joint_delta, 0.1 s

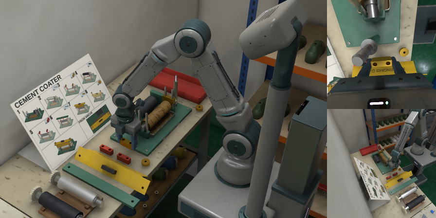R joints -8 26 10 120 -8 35 111, 473 119 73, 0 0 -100, -100 -4 0, 56. Torso joints 484. Base. Camera -352 1030 1208, 46 -64 -62, -81 -59 1

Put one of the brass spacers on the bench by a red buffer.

R489539487507491453508494 B500500500
